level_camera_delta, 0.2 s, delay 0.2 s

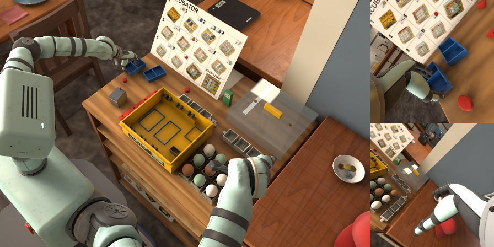R 175 768 341, 0 100 0, 68 0 74, 81, tips 13 -10 103, 18 89 104, 3 90 105. L -245 1127 1036, 0 100 0, -72 0 -69, 42, tips 13 -12 105, 18 -66 105, 4 -67 105. Base. Camera 1999, 0 84 55, 100 0 0

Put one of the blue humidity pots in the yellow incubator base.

R500500500500500500500 L502416494501498502485t501485498i500511499m500505499 B500500500
